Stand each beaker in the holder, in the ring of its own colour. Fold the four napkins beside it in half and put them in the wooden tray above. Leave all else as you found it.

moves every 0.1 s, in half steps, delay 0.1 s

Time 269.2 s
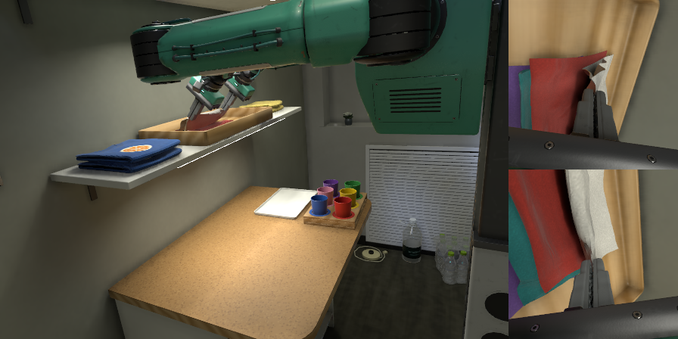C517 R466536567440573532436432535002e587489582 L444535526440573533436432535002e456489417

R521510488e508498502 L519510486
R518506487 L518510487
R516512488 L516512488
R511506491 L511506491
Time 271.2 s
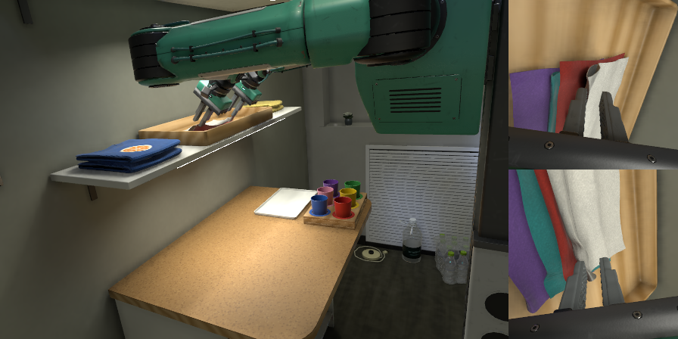C517 R472538564440574532436432535016e591489583 L449538523441574533435432535016e456490415

R512482488 L513484490
R514482489502500499504 L514482489500500500504
R516478488 L516478488
R519474486500500500508 L518474487500500500504
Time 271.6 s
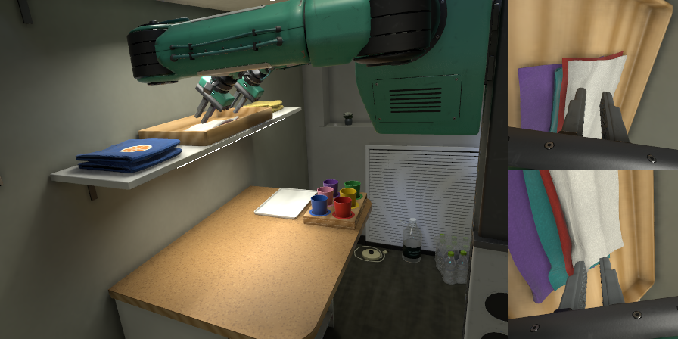C517 R475535563441574532435432535020e593488584 L452534522441574533435432535020e455489415

R522472486 L521472485
R522474486 L521472485
R516478488 L517478490
R510484489 L511486491
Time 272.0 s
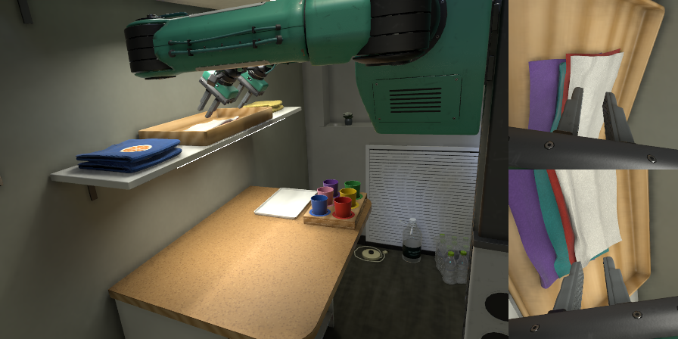C517 R479530561440574532435432535024e596486584 L456529520441574533435432535024e455486414

hold
R501496497500500500503 L501498497500500500503
R501498497 L501498497
hold
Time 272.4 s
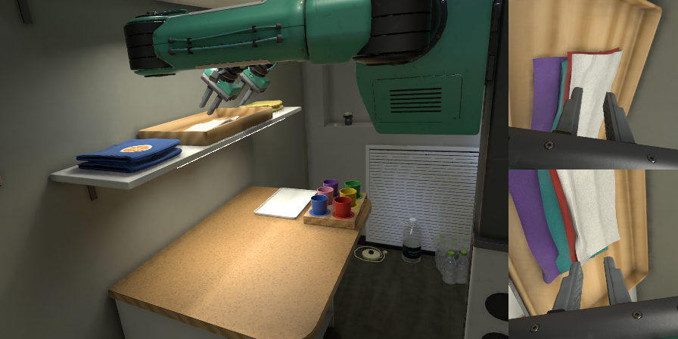C517 R479529560440574532435432535027e596486584 L457528519441574533435432535027e455486414

hold
hold
R509498495 L504496491
R515496493500500496508 L508496483498500497508
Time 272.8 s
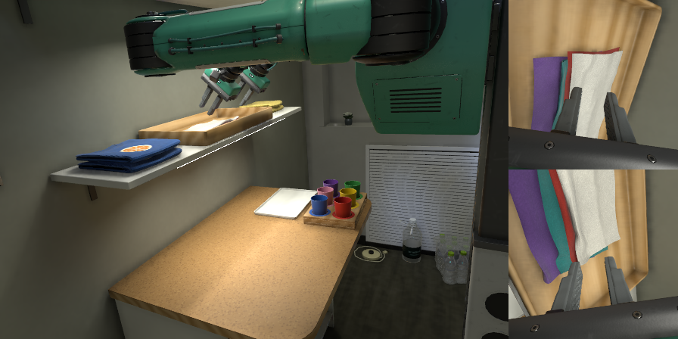C517 R480529560440574532435432535027e597486584 L457528519441574533435432535027e455486414

R526492489497500490500 L516494472495502491500
R536490485493500488510 L520492460493502488517
R549490484492502486500e518480503 L527488448492500486500e492490467
R559486481491502482510e522480501 L534486440490500483511e487490468
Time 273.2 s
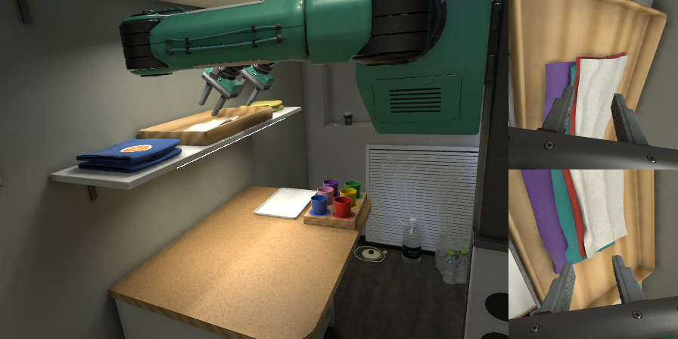C517 R486528558446579529431438538045e600483585 L460527513446579530431438538045e453484409

R565484479489502478500e523484503 L538486435488502479500e490492464
R566486478489502478511 L538488432489502478510
R566488481489502478500 L537488430489502478500
R566488481489502478510 L535488430488502479510
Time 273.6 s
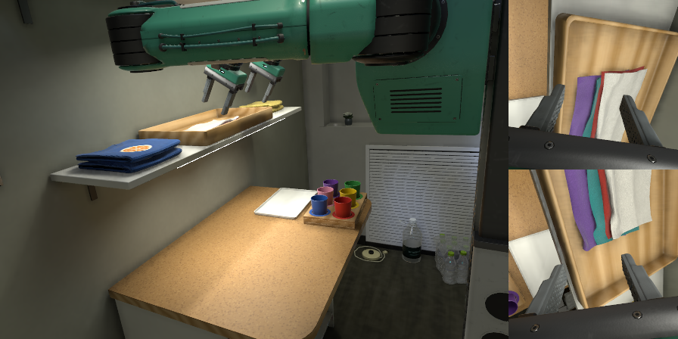C517 R499525555458588524424452543066e606480585 L468524499458587525424452544066e451483400

R565490484488502479500 L531492427488500479500
R564494487488502479509 L529496424486500478509
R562496490489502478500 L524498424486500478500
R559498490489500478509 L521502424488502479509
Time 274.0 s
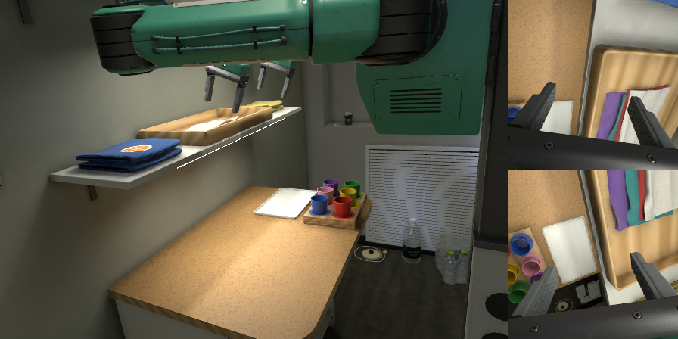C517 R513524552472595516418468548085e612479585 L474523484472595516418468548085e449484390

R558500491488500479500 L519502423488502479500
R559500492488502479509 L518502421488500479509
R560500494489502478500e523496500 L517502424488500479500
R556500492490502480505e521492499 L516504427489500481505
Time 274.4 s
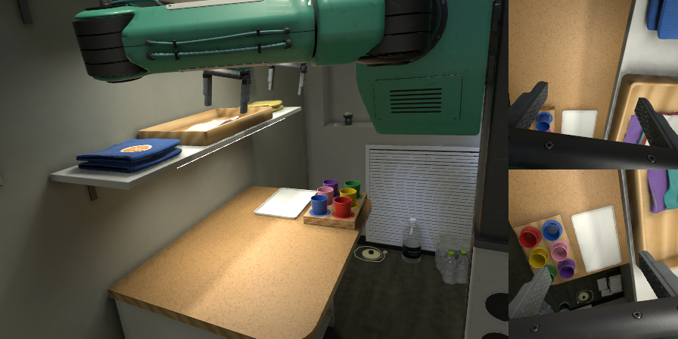C517 R525524551487599508415485551103e618479585 L478524468487599508415484551103e449486378

R547500493490500483500 L515502437490500483500
R538500493492500486500 L514500449492500486500
R528500497495500491500 L509500464495502491500
R518498499497500495500 L505500478497502495500
